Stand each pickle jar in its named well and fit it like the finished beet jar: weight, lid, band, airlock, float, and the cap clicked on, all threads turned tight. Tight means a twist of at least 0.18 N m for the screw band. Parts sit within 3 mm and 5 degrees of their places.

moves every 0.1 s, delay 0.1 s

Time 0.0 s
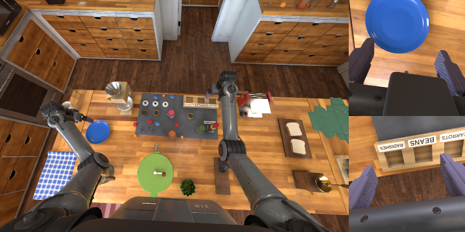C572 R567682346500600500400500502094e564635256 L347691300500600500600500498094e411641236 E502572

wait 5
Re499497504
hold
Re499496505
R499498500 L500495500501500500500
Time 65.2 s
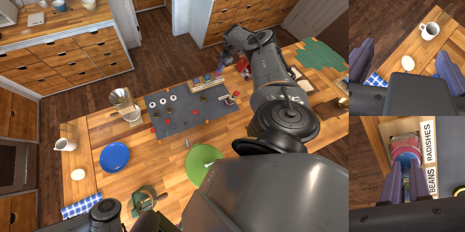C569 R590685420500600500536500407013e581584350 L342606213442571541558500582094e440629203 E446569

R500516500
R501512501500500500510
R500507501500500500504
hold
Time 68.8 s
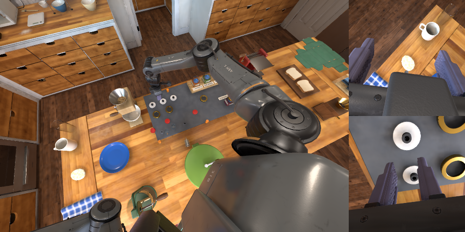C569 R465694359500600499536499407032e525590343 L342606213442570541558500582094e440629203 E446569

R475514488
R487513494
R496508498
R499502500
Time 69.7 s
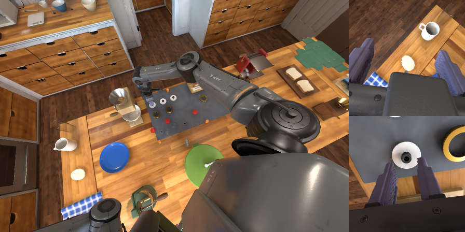C569 R456700355500600500536499407032e517594337 L342606213442571541558500582094e440629203 E446569

R500510500
R500517500
R500521500
R500518499
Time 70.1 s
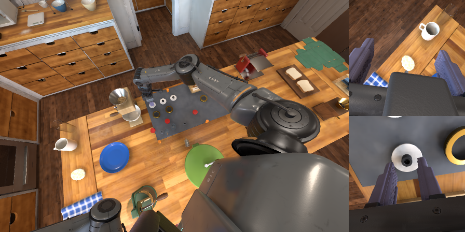C569 R456705355500600499536499407032e515597335 L342606213442570541558500582094e440629203 E446569

R500512499
R500506501
hold
hold
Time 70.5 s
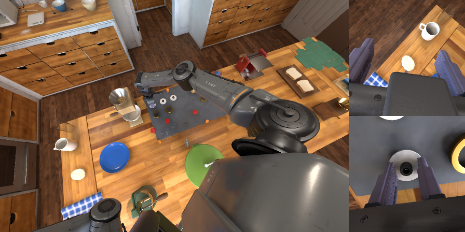C569 R456710355500600499536499407032e513600332 L342606213442571541558500582094e440629203 E446569

R500500499501500500479
hold
hold
hold
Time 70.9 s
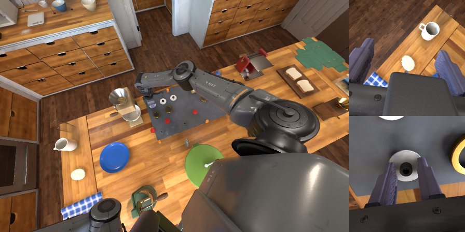C569 R456711355500600500536500407032e513600332 L342606213442571541558500582094e440629203 E446569

hold
hold
hold
hold
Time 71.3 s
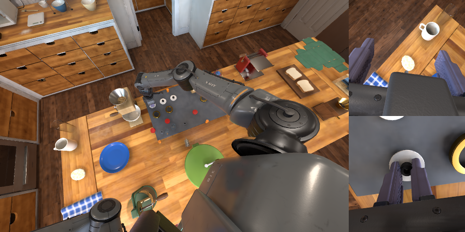C569 R456710355500600500536500407017e513600332 L342606213442571541558500582094e440629203 E446569

R500499500
R501493501
R503485502e508487511
R513477508e520480520
R525472514499500500500e532478527
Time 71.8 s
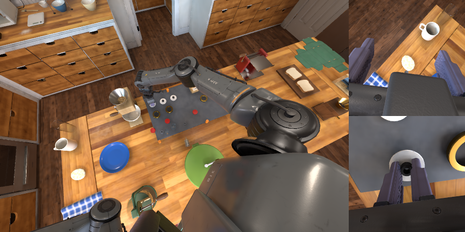C569 R457706355500600501536501407017e515598335 L342606213442570541558500582094e440629203 E446569

R536474519e541480527
R540478521e543482523
R542482522e541484519
R543485523
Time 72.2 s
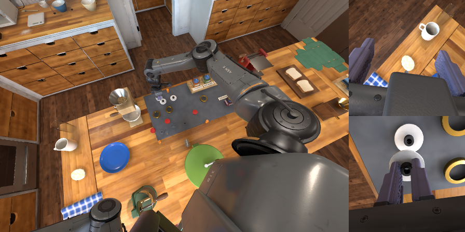C569 R473695364500600500536500407017e532589346 L342606213442570541558500582094e440629203 E446569

R545487523
R544488523
R544488523
R544488523
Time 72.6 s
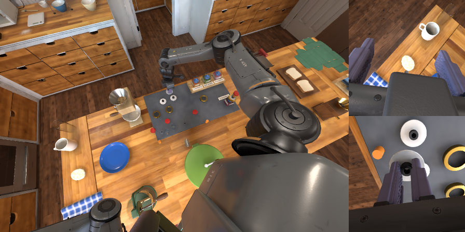C569 R493689374500600500536500407017e550583352 L342606213442571541558500582094e440629203 E446569

R544488524
R544488524
R544488523e531489499
R544489523e528489498
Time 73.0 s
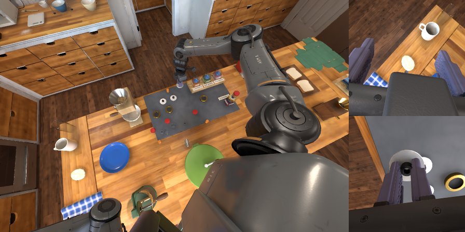C569 R512684385500600500536500407017e566579353 L342606213442570541558500582094e440629203 E446569

R544490524
R544490524
R542491522
R539494521
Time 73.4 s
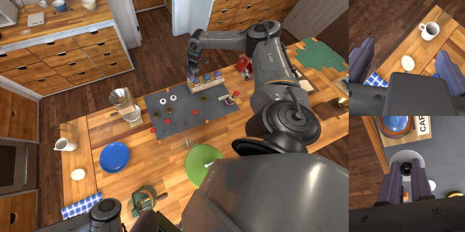C569 R534679397500600500536500407017e581575351 L342606213442571541558500582094e440629203 E446569

R528498515
R517501509
R507502504
R502501501
